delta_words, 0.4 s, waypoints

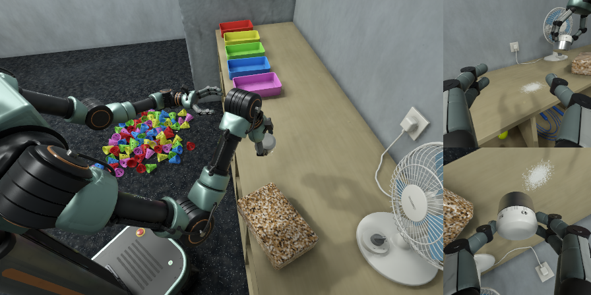R 106 573 518, 34 90 28, 18 -36 92, 54, tips 0 -37 145, 12 34 146, -12 34 146. L -69 606 784, 94 -10 -33, -30 22 -93, 89, tips 0 54 146, 12 -52 147, -12 -52 147. Camera 759, -5 75 66, 100 7 0

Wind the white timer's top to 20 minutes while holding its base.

R right 7 down 1 near 102 tipnear 9 ccw 1 tipright 9 close 15t500521495i500485498m500484497 L right 0 open 1t500500500i500499500m500500500
